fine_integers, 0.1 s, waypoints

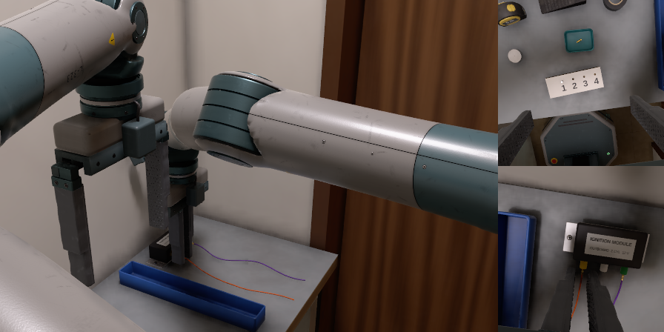R 744 -434 847, 1 0 -100, 0 -100 0, 16. L 594 -100 1097, 0 0 -100, 0 -100 0, 128. Camera 206 338 1450, 42 -81 -40, -89 -46 1
74405,-43388,84705,31398,-8,98,1597,59440,-10016,109669,-31397,-7,29,12800

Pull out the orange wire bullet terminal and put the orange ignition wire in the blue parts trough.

74435,-43399,84745,31427,-12,-17,0,59445,-10050,109692,-31407,-6,12,12800
